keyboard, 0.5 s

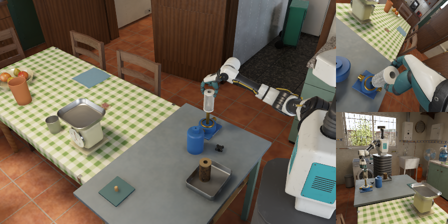R 194 988 1372, 0 100 0, -82 0 58, 49, tips 15 15 124, 24 79 125, 6 79 125, -11 43 56, -22 42 51. Base. Camera 1258, -2 63 78, 100 3 0

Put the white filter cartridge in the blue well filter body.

> d1 f85 x14
